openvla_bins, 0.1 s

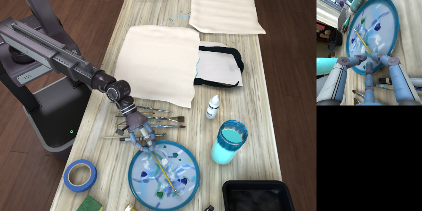R -32 160 889, 48 87 10, -31 6 95, 13, tips 0 -15 146, 13 7 147, -13 8 147. Camera 862, -2 -55 -83

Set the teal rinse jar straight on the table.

128 124 123 128 128 128 25 128 128 128 128 128 128 128 128 128
